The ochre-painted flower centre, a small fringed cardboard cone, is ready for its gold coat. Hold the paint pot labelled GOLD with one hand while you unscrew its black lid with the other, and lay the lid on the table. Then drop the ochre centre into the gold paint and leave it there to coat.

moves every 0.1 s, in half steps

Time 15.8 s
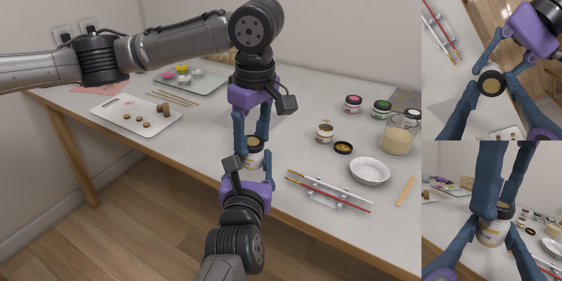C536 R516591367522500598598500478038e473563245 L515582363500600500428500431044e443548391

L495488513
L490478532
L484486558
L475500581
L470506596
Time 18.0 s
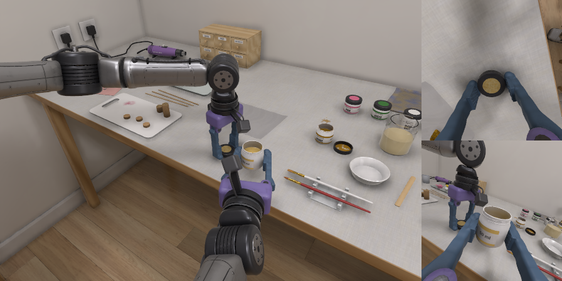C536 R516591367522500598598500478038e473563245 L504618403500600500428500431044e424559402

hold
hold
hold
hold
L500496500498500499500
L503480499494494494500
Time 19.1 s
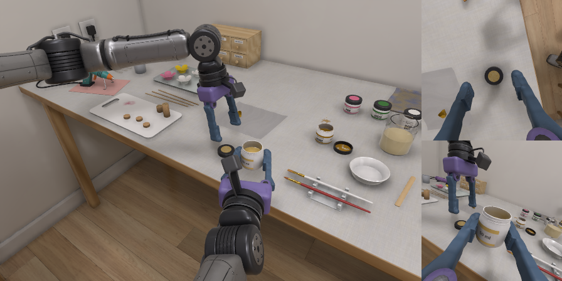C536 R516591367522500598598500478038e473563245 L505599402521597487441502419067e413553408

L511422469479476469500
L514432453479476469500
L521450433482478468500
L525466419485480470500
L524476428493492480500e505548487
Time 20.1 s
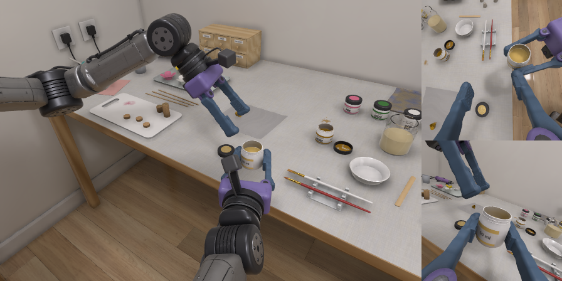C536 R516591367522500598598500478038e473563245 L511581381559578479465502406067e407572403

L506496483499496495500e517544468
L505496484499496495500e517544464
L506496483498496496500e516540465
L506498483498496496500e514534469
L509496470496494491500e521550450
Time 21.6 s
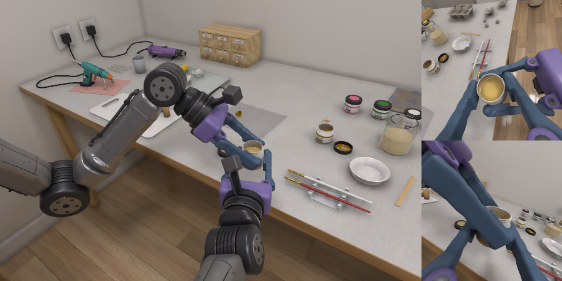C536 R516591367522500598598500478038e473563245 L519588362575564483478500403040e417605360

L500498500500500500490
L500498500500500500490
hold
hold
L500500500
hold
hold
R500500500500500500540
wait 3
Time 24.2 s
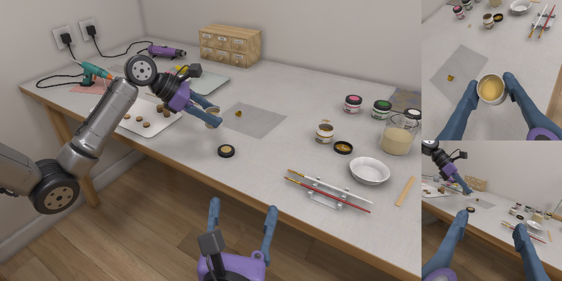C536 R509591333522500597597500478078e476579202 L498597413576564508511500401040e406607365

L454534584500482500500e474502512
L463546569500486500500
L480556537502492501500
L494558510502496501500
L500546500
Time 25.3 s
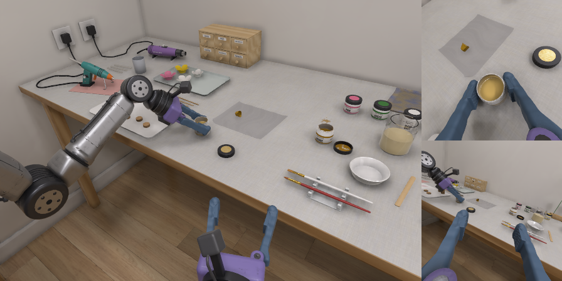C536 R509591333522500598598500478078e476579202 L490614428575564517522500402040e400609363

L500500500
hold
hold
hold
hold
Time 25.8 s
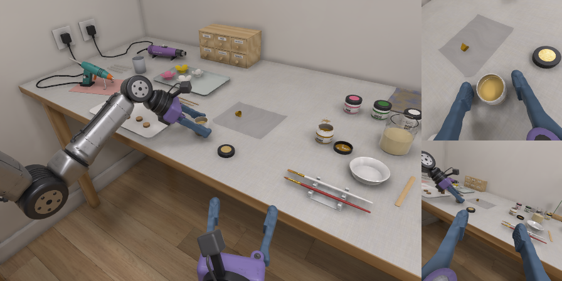C536 R509591333522500598598500478078e476579202 L490614428575564517522500402067e400609363

L498494499
L489478498
L482458499500498500500
L485440502499494502500
L503442514499484502483
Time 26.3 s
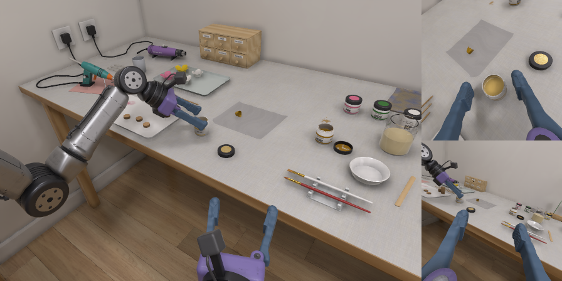C536 R509591333522500598598500478078e476579202 L487605427574565518524500403067e400608365

L536470533498472503500e566484500
L563494547497464505500e609476477
R500500500 L576506552497460505500e631464460
L579508552499458506500e633448456
L576508548499458506500e623436462
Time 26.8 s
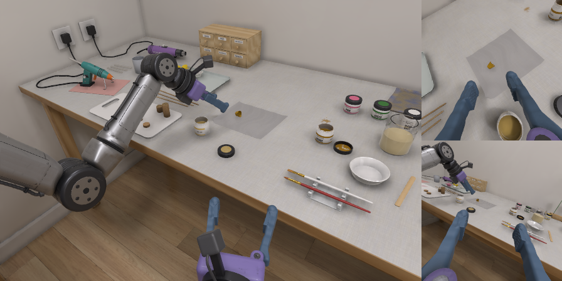C536 R509591333522500598598500478078e476579202 L503602440562568539554499416050e428600359

L568508543499464506500e604432471
L551506531500474504500e573442483
R499500502 L534504518501482503500e544460489
L514502508e520480493
L503502502
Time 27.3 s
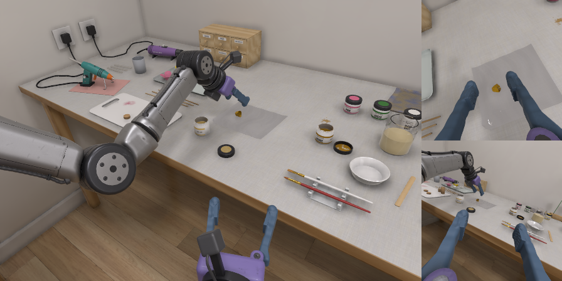C536 R509591333522500598598500478078e476579203 L515603447550571550571500429050e445586355

hold
hold
hold
L501518503500500500486e506496494
L504534505e511492490
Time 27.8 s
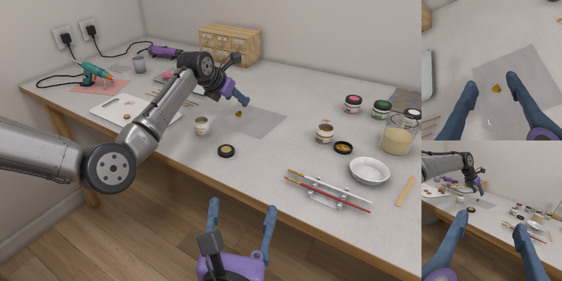C536 R509591333522500598598500478078e476579203 L515605447550571550571500429050e446586354

L506544506e511492490
L505548508e510494492
L502540504e506496494
L502528501500500500480e504496493
L500516500e506494494
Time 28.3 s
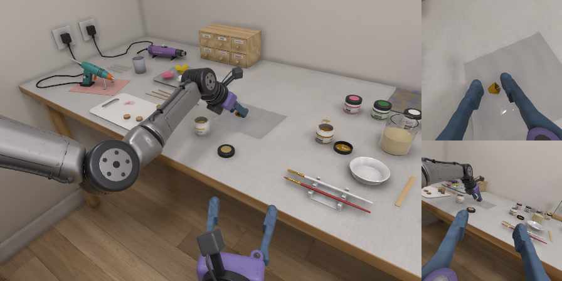C536 R509591333522500598598500478078e476579203 L516615448550571550571500429022e448584352

Le508494495
hold
hold
hold
L500500500500500500497
hold
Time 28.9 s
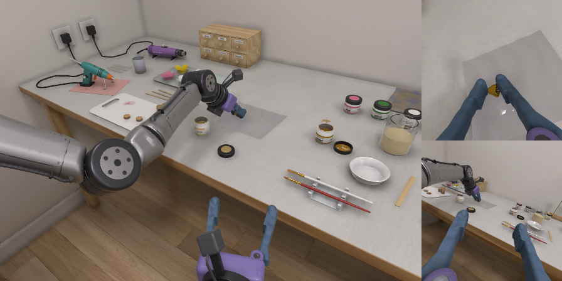C536 R509591333522500598598500478078e476579203 L516616448550571550571500429016e449584351

hold
hold
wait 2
L498484496500502500500
L492464493500506500500
L485442486500512500500
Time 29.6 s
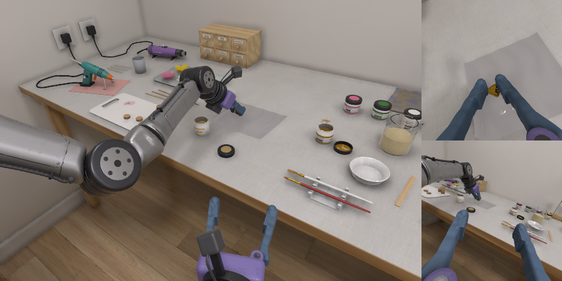C536 R509591333522500598598500478078e476579203 L515612448551570549569500428015e449583350

L473434479500518500500
L457448467500520500500
L441468455499520502500
L431488447497520501500
L427500447498520499500
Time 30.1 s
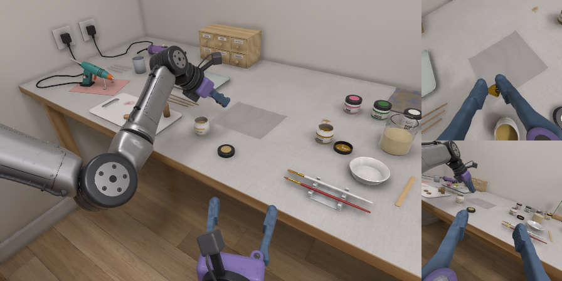C536 R509591333522500598598500478078e476579203 L502600438559571539555500417015e448587343

L435508452500516500500e469538470
L446514458499512502500
L461518472
L477520484
L488514493500502500500
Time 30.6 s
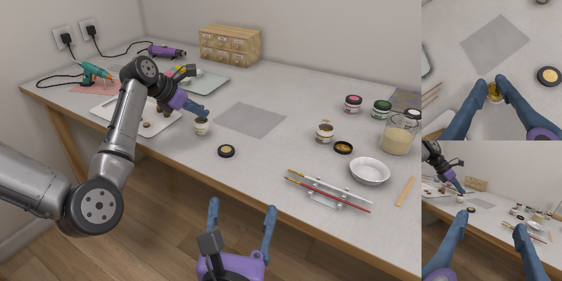C536 R509591333522500598598500478078e476579203 L489604428562571534548500412015e441595336

hold
hold
hold
L500500500500500500517
hold
hold
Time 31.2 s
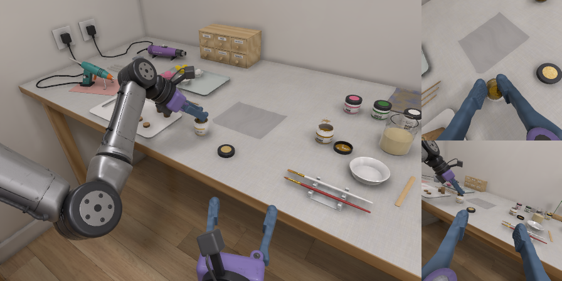C536 R509591333522500598598500478078e476579203 L488604428563571533547500412027e441595336

hold
hold
hold
hold
hold
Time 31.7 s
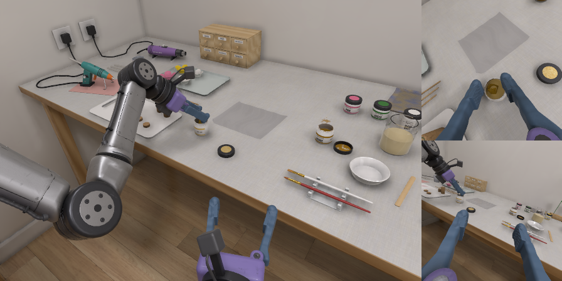C536 R509591333522500598598500478078e476579203 L488605428563571533547500412032e441595336

hold
hold
hold
hold
hold
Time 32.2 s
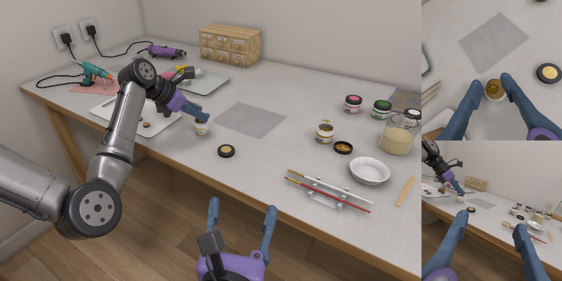C536 R509591333522500598598500478078e476579203 L488605428563571533547500412032e441595336

hold
hold
L493480496500500500540
L485456491500500500540
L476432486500500500540
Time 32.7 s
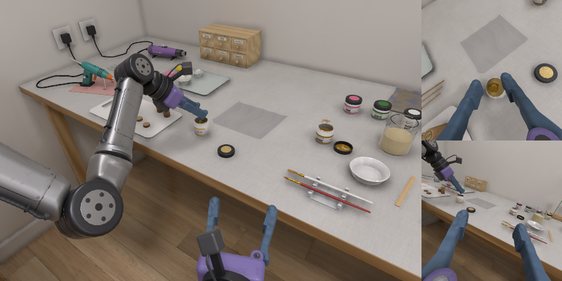C536 R509591333522500598598500478078e476579203 L487600427563571533547500412040e442594336

L470416484500500500540
L468410483
L470414484e519476527
L475432487e514482527
L484454492e511484521
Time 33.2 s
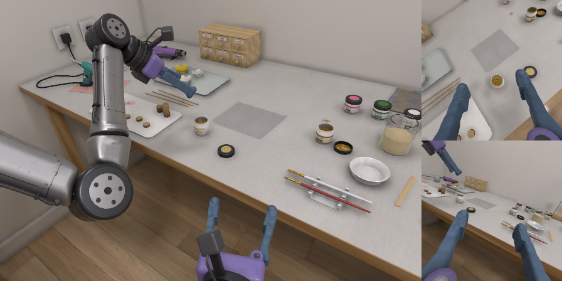C536 R509591333522500598598500478078e476579203 L479578423563570534547500412080e447589341

L492476498
L498492499
hold
hold
hold
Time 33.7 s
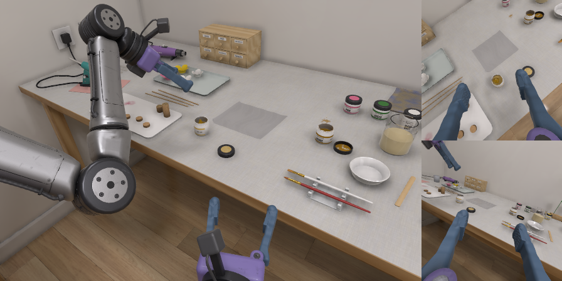C536 R509591333522500598598500478078e476579203 L477575422563570533547500412080e448587342

hold
hold
hold
hold
hold
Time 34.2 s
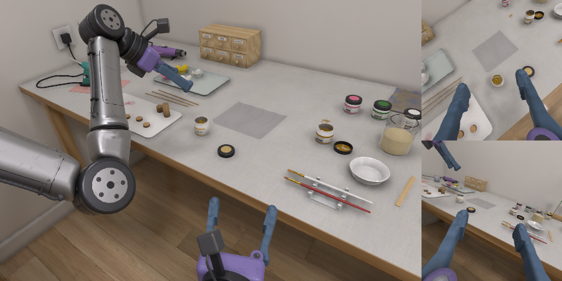C536 R509591333522500598598500478078e476579203 L477575422563571533547500412080e448587342

hold
hold
hold
hold
hold
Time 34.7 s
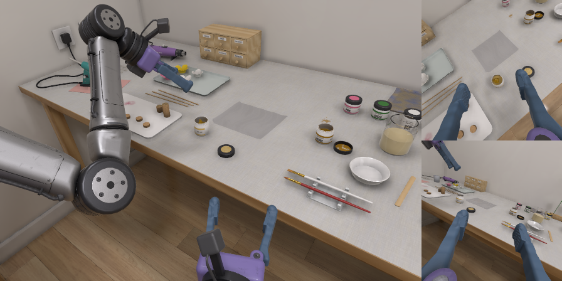C536 R509591333522500598598500478078e476579203 L477575422563571533547500412080e448587342

done
